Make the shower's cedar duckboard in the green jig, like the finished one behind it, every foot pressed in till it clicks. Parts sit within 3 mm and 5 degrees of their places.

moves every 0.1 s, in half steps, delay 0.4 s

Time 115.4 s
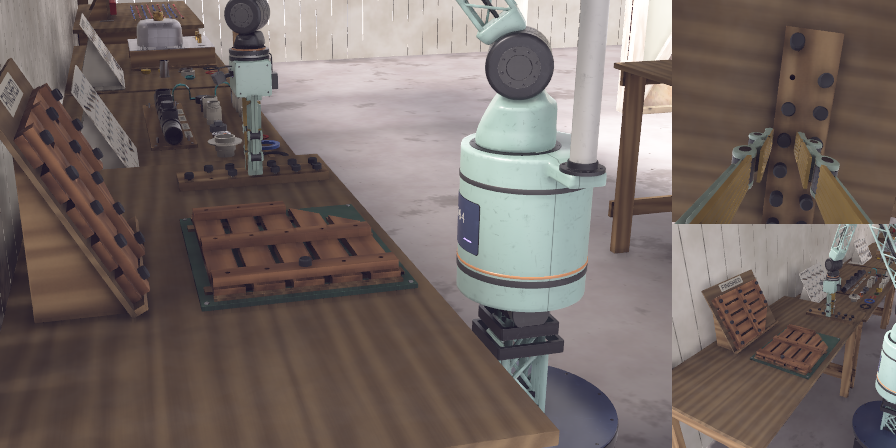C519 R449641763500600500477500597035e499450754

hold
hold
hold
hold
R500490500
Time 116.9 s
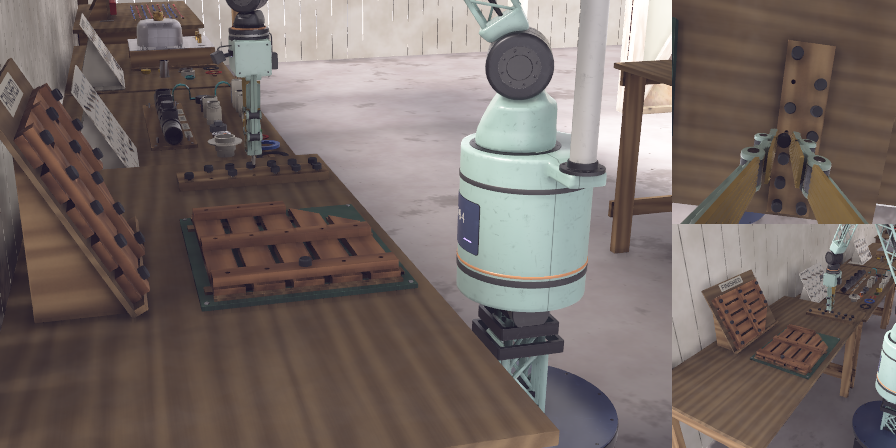C519 R449626760499600500477500597020e512441749

R528500383
R528500381
R528502381
R526502381
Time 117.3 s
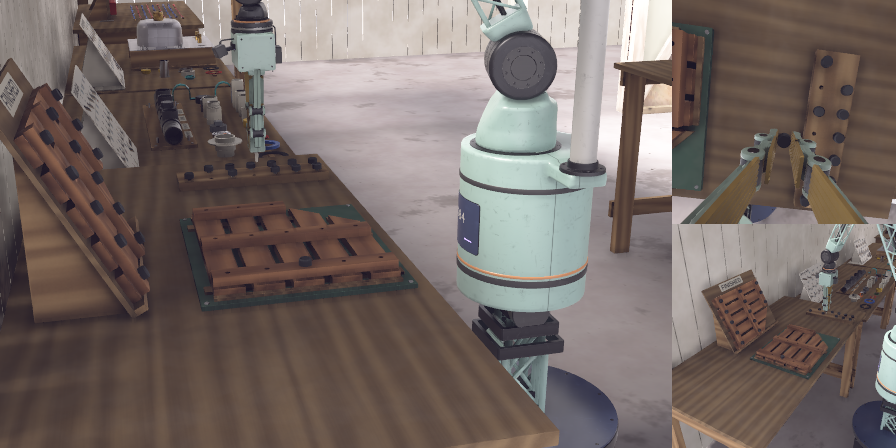C519 R454624741500600502477498597020e516438736

R526500383
R526502383
R528502383
R528502381
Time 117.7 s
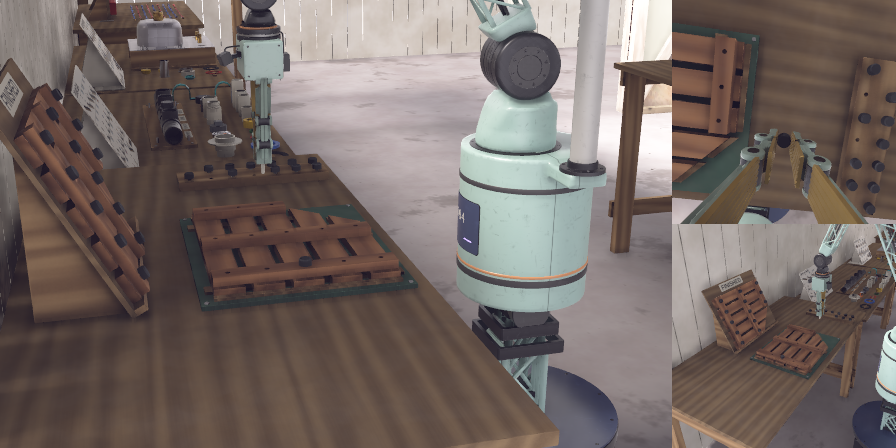C519 R459624717499600502477498597020e519437722

R528500381
R526500381
R526502381
R525502388
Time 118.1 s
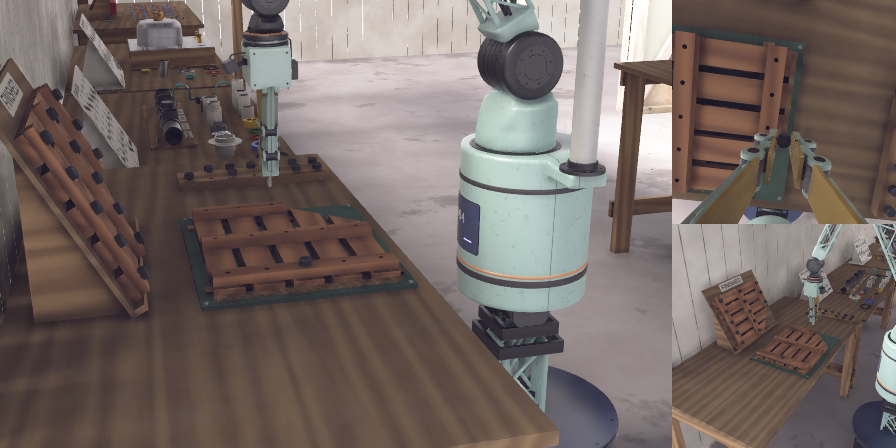C519 R465624693499600502477498597020e522437709

R522502396
R520506412
R517512431
R510518454
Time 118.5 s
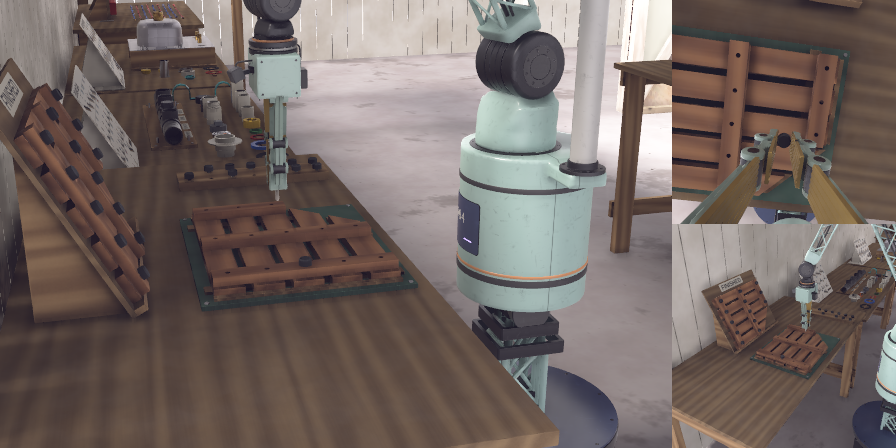C519 R470624669499600502477498597020e525439696

R506520471
R502520486
R499514496
R498508502
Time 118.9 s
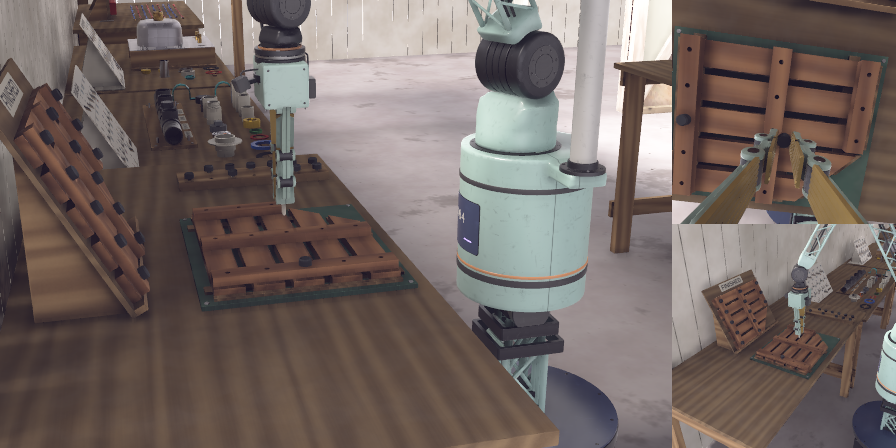C519 R474625652499600502477498597020e526441687

hold
hold
hold
R502506500
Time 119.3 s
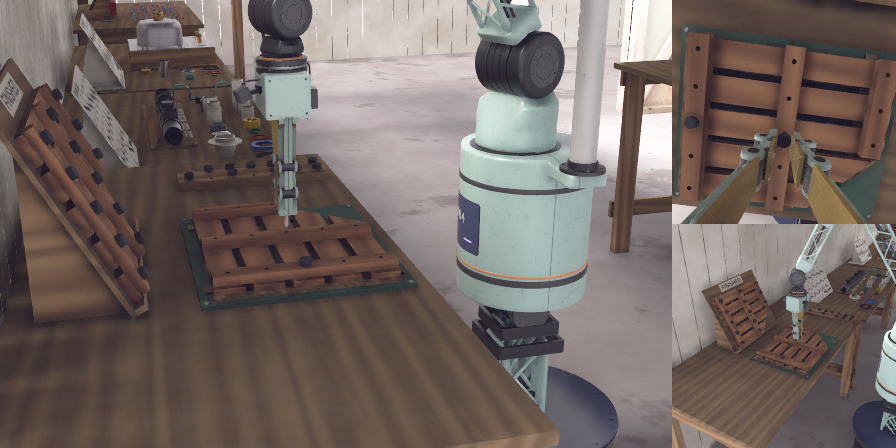C519 R474628650500600500477500597020e524443685

R500514500
R500518498
R500518500
R500520500
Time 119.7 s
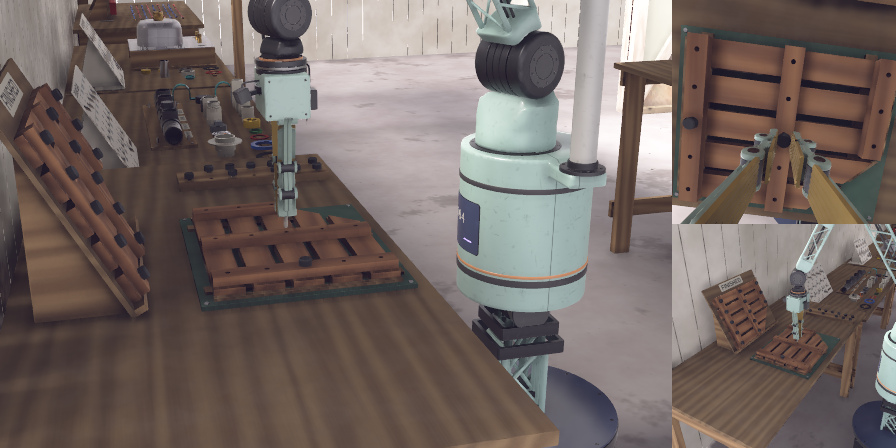C519 R474629650500600500477500597020e523443685

R500524500
R500526500
R500530500
R500528500
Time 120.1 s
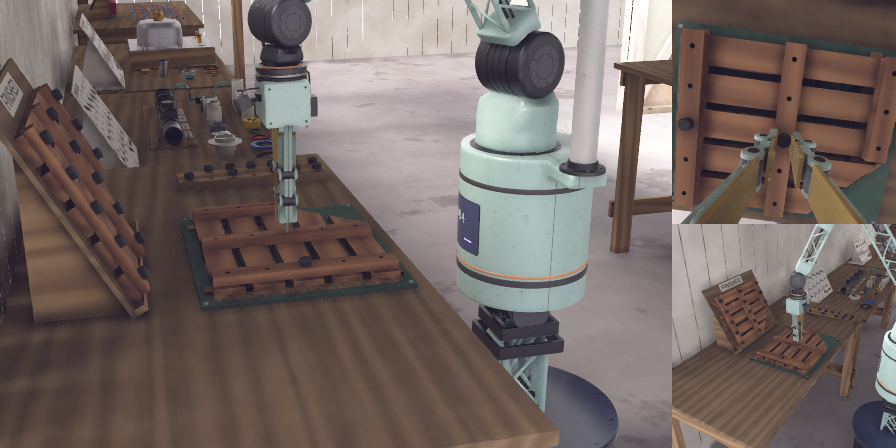C519 R474633650500600500477500597020e521445683

R500530500
R500520500
hold
hold
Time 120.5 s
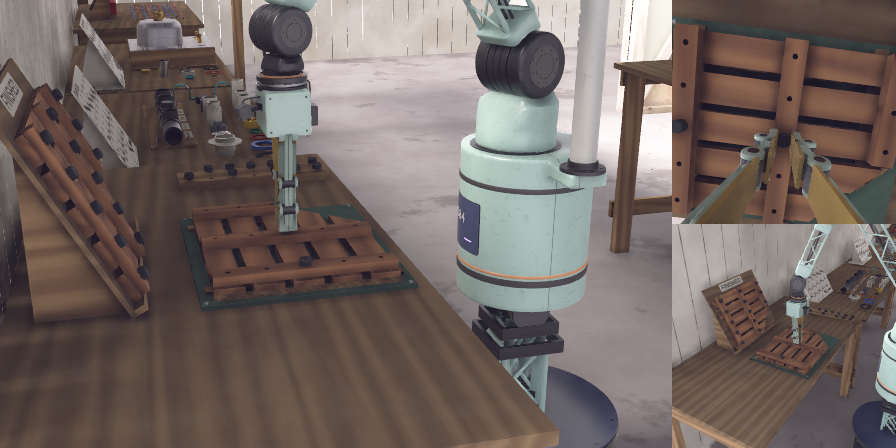C519 R474637650500600500477500597021e518447681

R500512500
R500504500
R500500500
R500496500
hold
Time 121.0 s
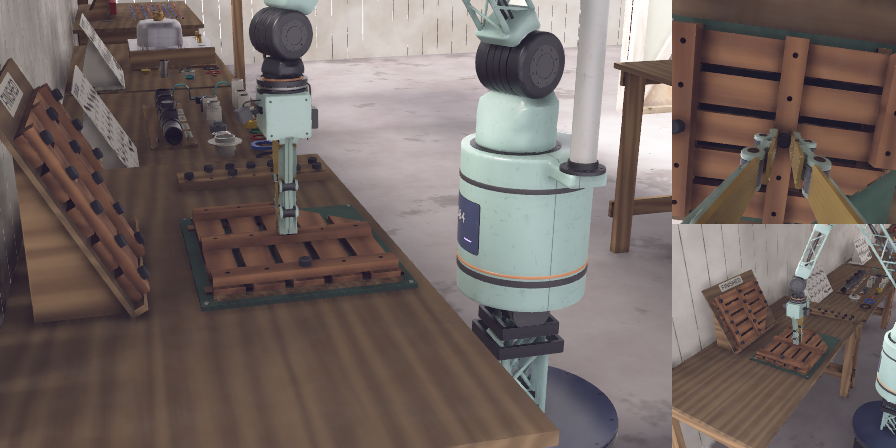C519 R474637650500600500477500597020e518447681

hold
hold
R500500500
R500502500500500500514
hold
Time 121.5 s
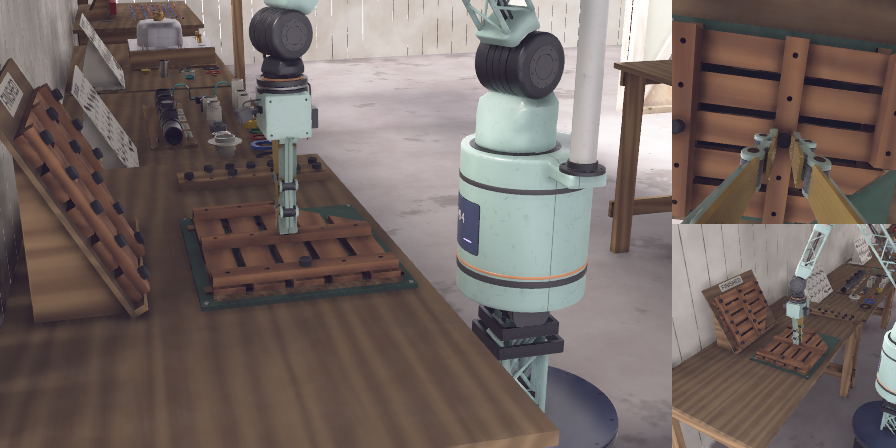C519 R474637650500600500477500597020e518447681

hold
hold
hold
hold
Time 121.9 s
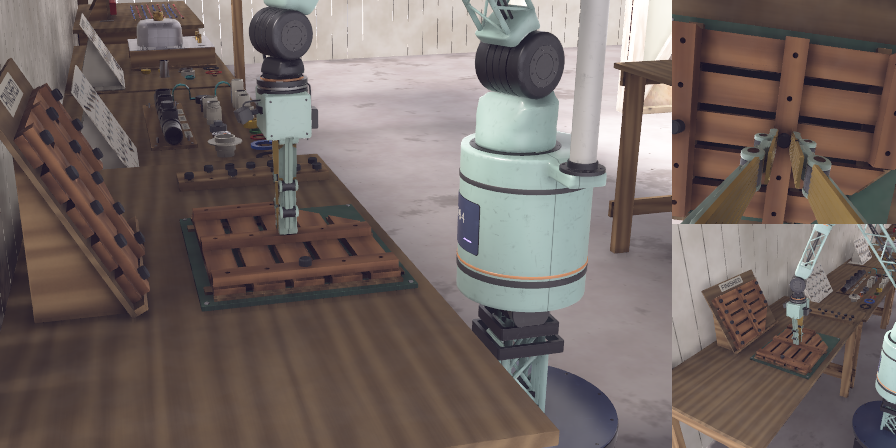C519 R474637650500600500477500597026e518447681

R500494500
R498486502
R497476508
R493470519
R487472538
R480480557
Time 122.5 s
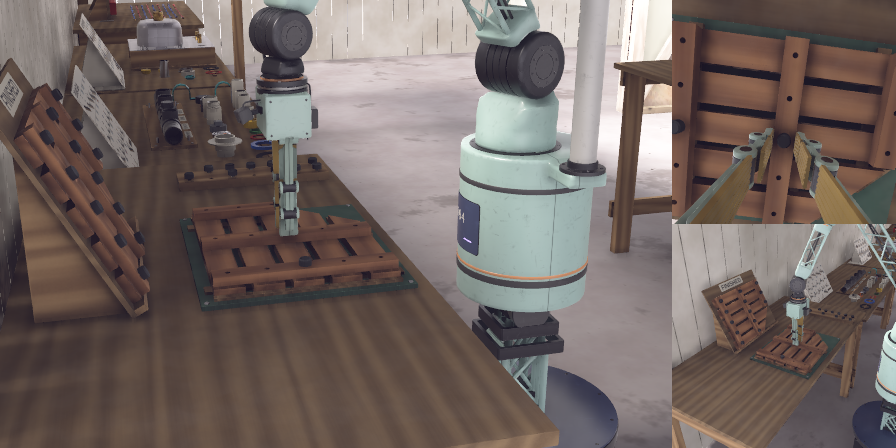C519 R474636650500600500477500597034e519447682

R472492578
R468496593
R466500604
R464502606
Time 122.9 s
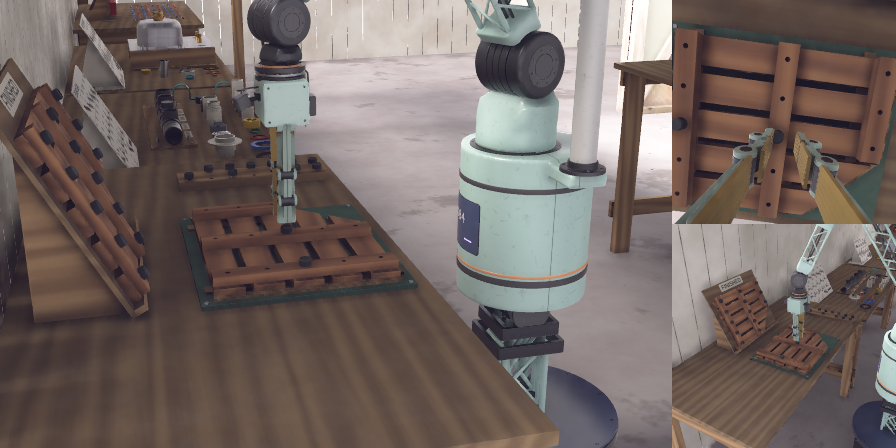C519 R472631655500600500477500597034e521443689

R464502606
R464500606
R464500606
R464500606
